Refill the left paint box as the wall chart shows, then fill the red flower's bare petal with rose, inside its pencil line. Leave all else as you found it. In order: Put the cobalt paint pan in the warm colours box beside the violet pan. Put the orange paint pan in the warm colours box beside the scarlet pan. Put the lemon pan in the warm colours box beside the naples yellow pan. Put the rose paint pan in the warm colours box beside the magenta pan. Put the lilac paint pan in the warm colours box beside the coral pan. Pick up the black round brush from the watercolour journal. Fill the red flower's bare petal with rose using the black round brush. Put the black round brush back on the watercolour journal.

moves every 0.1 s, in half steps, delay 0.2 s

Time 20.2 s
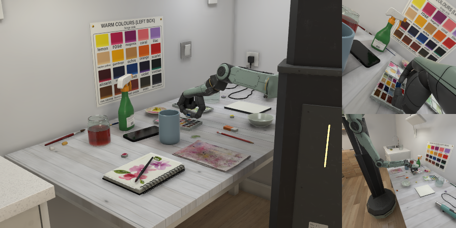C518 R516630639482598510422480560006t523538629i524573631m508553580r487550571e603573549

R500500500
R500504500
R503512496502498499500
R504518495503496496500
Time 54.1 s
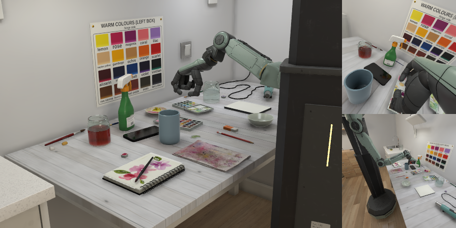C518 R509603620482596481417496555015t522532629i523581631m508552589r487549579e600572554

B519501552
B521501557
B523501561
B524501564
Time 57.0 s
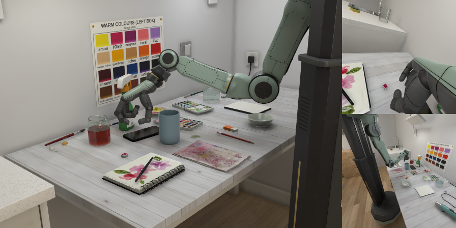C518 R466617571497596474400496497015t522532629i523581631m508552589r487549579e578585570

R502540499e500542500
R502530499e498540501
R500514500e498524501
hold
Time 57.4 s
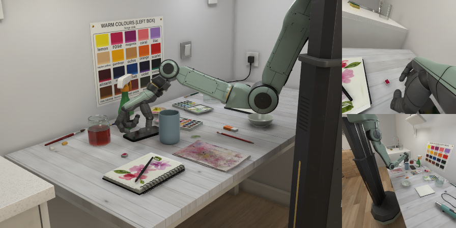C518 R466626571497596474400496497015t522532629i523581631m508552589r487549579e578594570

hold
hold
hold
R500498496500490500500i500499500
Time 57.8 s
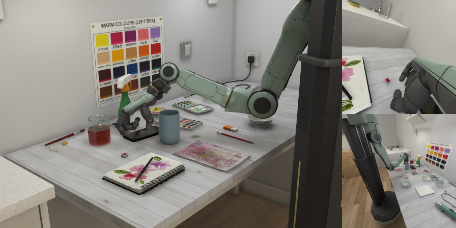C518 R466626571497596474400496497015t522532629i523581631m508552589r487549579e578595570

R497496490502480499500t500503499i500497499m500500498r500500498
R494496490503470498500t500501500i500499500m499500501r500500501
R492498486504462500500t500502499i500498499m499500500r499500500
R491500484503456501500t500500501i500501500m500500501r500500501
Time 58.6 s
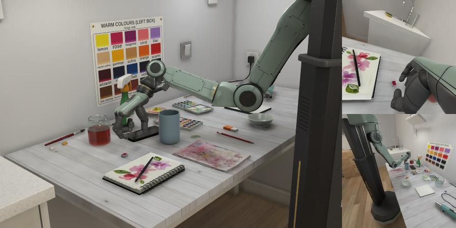C518 R464626567508598480414497449013t522534629i523580630m508552589r487549579e564588575

R492510491503458501500i500499500
R493514492503470501500
R493516495500480500500
R496510497500490500500
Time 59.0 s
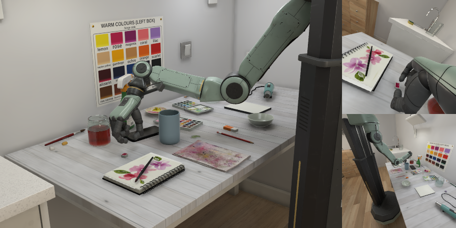C518 R462629565513598486433498425013t522533628i523579630m508552589r487549579e554582577

hold
hold
R491510491
R478520485500502500500
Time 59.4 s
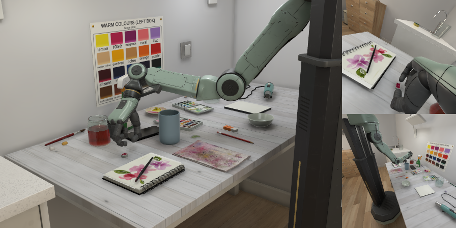C518 R462630564514598487437498422013t522533628i523579630m508552589r487549579e552581577

R475530484
R481534486
R491530491
R496522497
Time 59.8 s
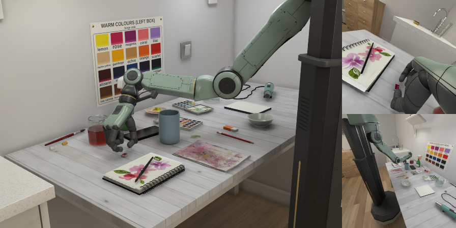C518 R457636561514598487436499423013t522533628i523579630m508552589r487549579e548578576

hold
hold
R501500502
hold
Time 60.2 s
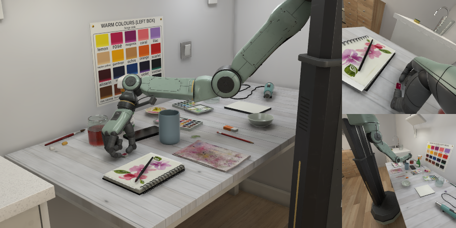C518 R457639561514598487436498423013t522533628i523579630m508552589r487549579e548578576

R500500500t500501500i500499500
Rt500505500i501496500
hold
Ri501496500
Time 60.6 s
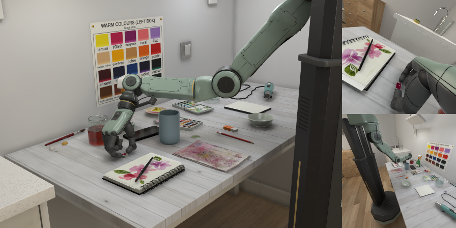C518 R457639561514598487436498423011t522535628i523577630m508552589r487549579e548578576

Ri500496500
Rt500501500i500496500
Rt500499500i500498500
Ri500499499m500500499r500500499
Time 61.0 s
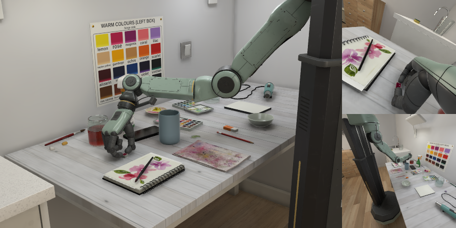C518 R457639561514598487436498423005t522538629i524573631m508552589r487549579e548578576

R501498502t500501499i500499499m500500497r500500497
R501484502t500503499i500497499m500500496r500500496
R503466505497502499500m500500496
R508450514489506497500m500500496r500500497
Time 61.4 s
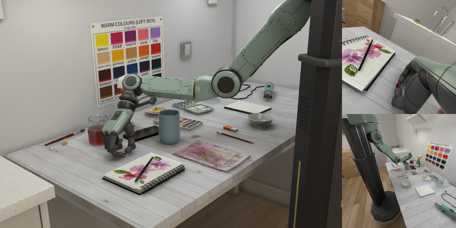C518 R457637561514598486436498423005t522538628i524572630m508552586r487549576e548578576

R513442523480512493500m500500496r500500497
R516436532469520490500i500497499r500501497
R522432543462524489500t500503499m500501498
R528432551458526491500
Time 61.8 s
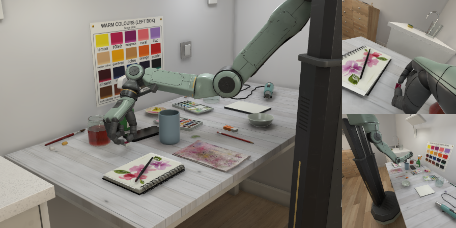C518 R459625565515595472429491430005t522538628i524572630m508552582r487549573e550579580

R534434557459530493500
R540438563462534494500
R545442569466536496500r500501499
R552452576469538499500
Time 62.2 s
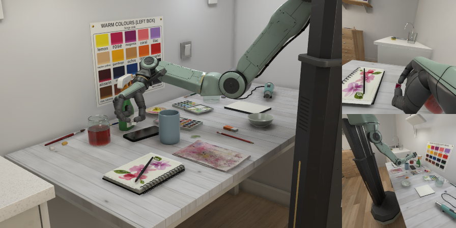C518 R466610576510581443415477453005t522538629i524572631m508553580r487550572e560583588

R559462584475542500500
R563476588484546500500
R565488592491548500500
R565496592498548501500
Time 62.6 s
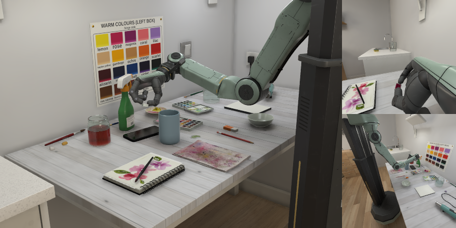C518 R477601594488570430405471487005t522538629i524572631m508553580r487551571e577591589

R563504591503548498500
R558514587510548494500
R554524580517546490500
R549534571523542487500
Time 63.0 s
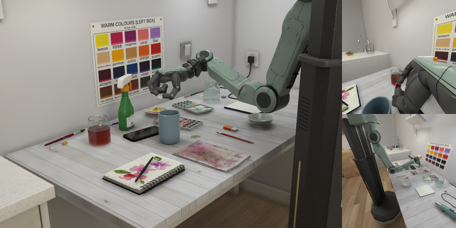C518 R490601614464572440407472522005t522538629i524572631m508553580r487551571e592596583

R541544562526538485500
R534552552529536482500
R528556546531534478500
R524558539533532477500
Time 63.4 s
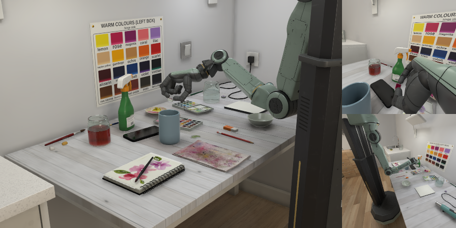C518 R499611629459585466414475544005t522538629i524572631m508553580r487551571e600599574

R519558533535530476500
R515558526534526474500
R512554521530522476500
R508548514523516480500
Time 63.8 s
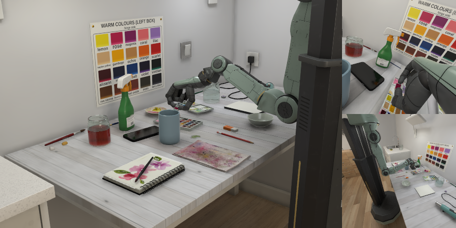C518 R504623638471596496421478557005t522538629i524572631m508553580r487551571e604600567

R504538507517510486500
R501524502509506492500
hold
hold
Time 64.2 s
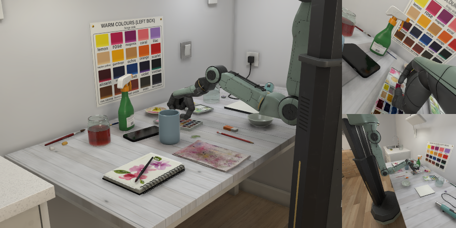C518 R506632641482598510424479561005t522538629i524572631m508553580r487551571e606600565

hold
R498500497499498503500
R498502492497498506500
R499508494495498507500
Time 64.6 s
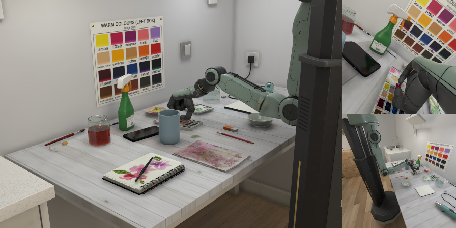C518 R505632640480598509424478561005t522538629i524572631m508553580r487551571e606600565

R500512496497498506500
R499512498
R499508498
R500504500
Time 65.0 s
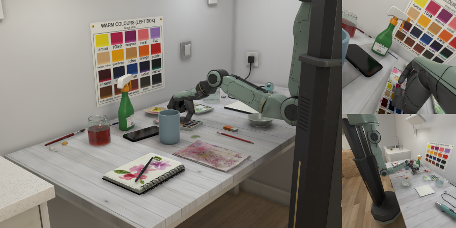C518 R505634639476597507424477561005t522538629i524572631m508553580r487551571e607600564

R502502499
R501502497
R500500496
R501500497497500499500
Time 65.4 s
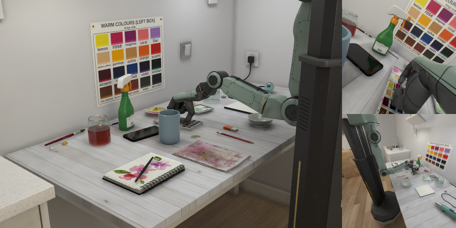C518 R505635639476597507424477561005t522538629i524572631m508553580r487551571e608600563

R502500499495500498500
R500502500492500498500
R500504500490500499500
R499504503487500498500
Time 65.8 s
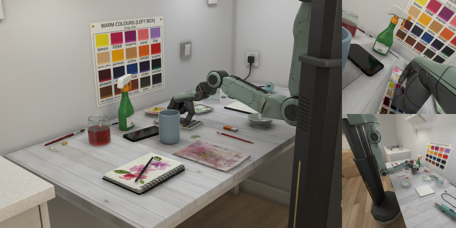C518 R505635638477597504424480561005t522538629i524572631m508553580r487551571e607600564

R499504503485500497500
R499504503482500496500
R500504504479500496500
R498504505479500496500
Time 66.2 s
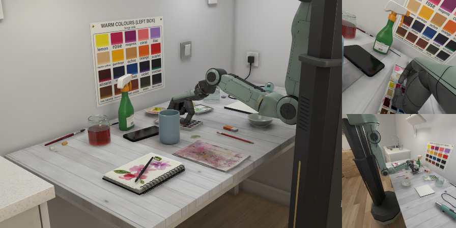C518 R505636638480597491423490564005t522538629i524572631m508553580r487551571e604600568

R498504505479500496500
hold
R499500503
hold
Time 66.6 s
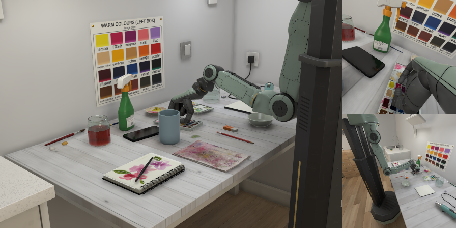C518 R505637639482596480423499564005t522538629i524572631m508553580r487551571e599599573

hold
hold
Rt500501500i500499500
Rt500499500i500501500
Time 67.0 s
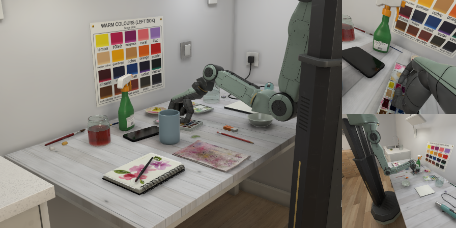C518 R505637639482596480423499564005t522538629i524571631m508553580r487551571e599599573

hold
Rt500498500i500502500
Rt500496500i499505500m500500503r500499503
Rt500495500i499507500m500499506r500498506
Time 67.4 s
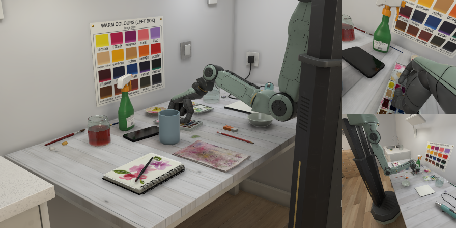C518 R505637639482596480423499564007t522537629i524573631m508553580r487551571e599599573

Rt500498500i499505500m500500507r500499506
Rm500500505r500499505
Rm500500503
R503498501498500501500
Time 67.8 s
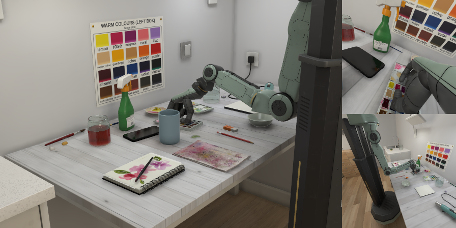C518 R505637639482596480423499564013t522534629i523579631m508553588r487549578e599599573

R507484505
R515468515498502505500
R532460533495506516500
R550462548492510527500
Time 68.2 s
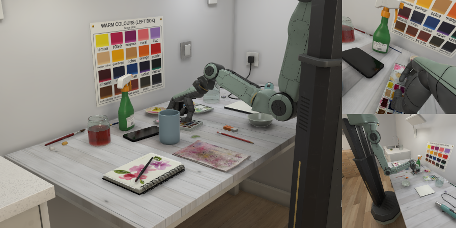C518 R507633640480596479424498565013t522534629i523579631m508552589r487548579e600599573

R563466563492512534500
R570472571493512536500
R573478576493514536500
R576482581494516538500
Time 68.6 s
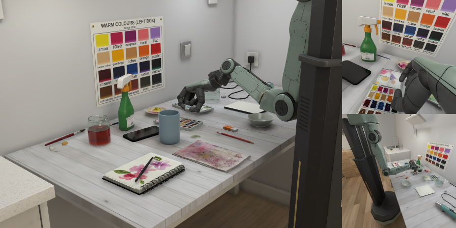C518 R518625653456587476431484571013t522534629i523579631m508552589r487548579e605600573

R577488588494516533500
R575492593495516528500
R573492594497516520500
R574492591501516511500
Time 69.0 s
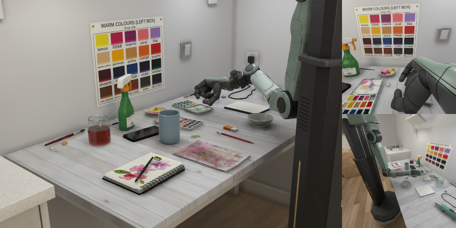C518 R534621672433571479446472579013t522534629i523579631m508552589r487548579e607599579

R578488587502514503500
R583486582500512500500
R584484584501512493500
R579484584502512483500
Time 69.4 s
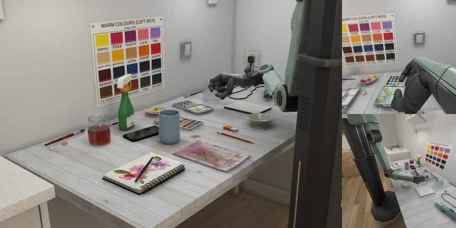C518 R554618694427567487457469585013t522534629i523579631m508552589r487548579e610596591

R568486584505512472500
R556490583507512459500
R538500580508512452500
R516508574508512452500
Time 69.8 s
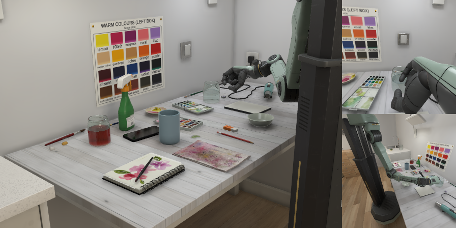C518 R568616711440580495458475587013t522534629i523579631m508552589r487548579e613591605

R495516565508510452500
R481520556509508451500
R475524549509506451500
R471528542509504451500
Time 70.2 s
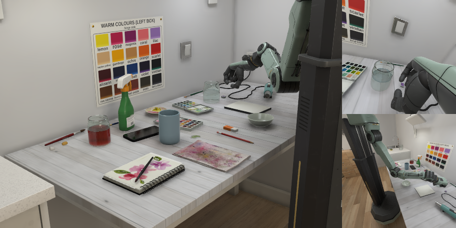C518 R570620726471596502457485589013t522534629i523579631m508552589r487548579e608585615

R469530535510504453500
R473530529510502456500
R479528523507500464500
R487528519506500474500
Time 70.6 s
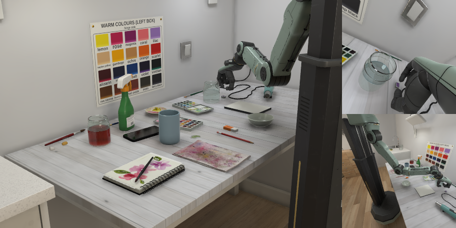C518 R566628735508599508456496590013t522534629i523579631m508552589r487548579e598580621

R492520511506500485500
R497508502503500494500
R497500499
hold
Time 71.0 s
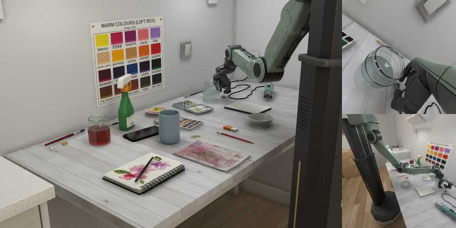C518 R565631738518598510456499590013t522534629i523579631m508552589r487548579e594578623

hold
hold
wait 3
R503506514
R508514530
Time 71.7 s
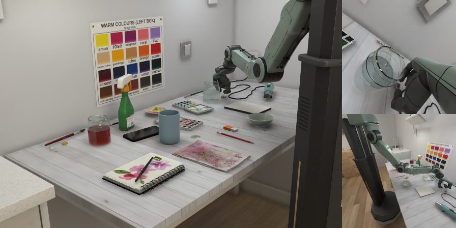C518 R565631738518598511456498590013t522534629i523579631m508552589r487548579e594578623

R511522535
R510528531
R508528518
R503522505
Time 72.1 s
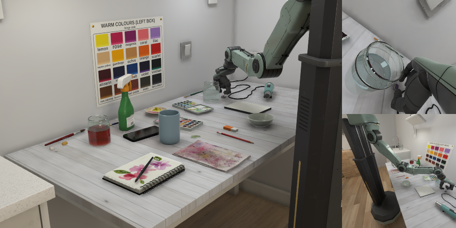C518 R567635744518598510456499590013t522534629i523579631m508552589r487548579e594572630

R500512500
hold
hold
Rt500501500i500498500
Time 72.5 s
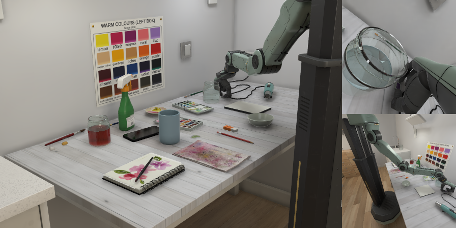C518 R567639745518598511456498590013t522534629i523579631m508552589r487548579e594571631

Rt501505500i501495500
Ri501495500
Ri501495500
Ri501495500
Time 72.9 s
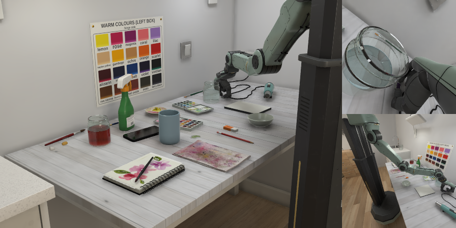C518 R567639745518598511456498590006t523538629i524574631m508552589r487548579e594571631

Ri500495500
Rt500498500i500499499
Rt500500499i500498498m500500497r500501497
R500498500m500500496r500500496
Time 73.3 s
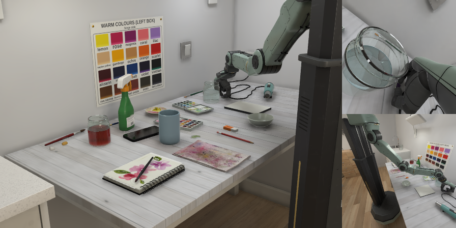C518 R567639745518598511456498590006t523537629i524571631m508552589r487548579e594571631

R500486500t500503499i500497499
R498468497501500502500m500500496r500500497
R500454491500500512500m500500496r500500497
R501446486497500523500t500504499r500501497
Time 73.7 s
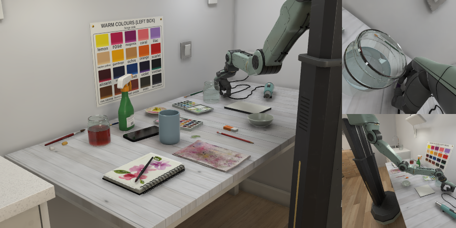C518 R567634745516598511456497590005t523537629i524571631m508552584r487549574e594572630

R503442477495498532500m500501497
R501438469496498541500r499501498
R497438458494496547500
R490438450493494550500
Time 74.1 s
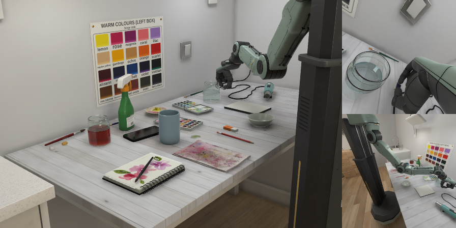C518 R566623740495599509457489589006t522538629i524571631m508553580r487550572e600577625

R482446439492492548500
R472454426492492548500
R458468413492490543500
R448484403492488534500
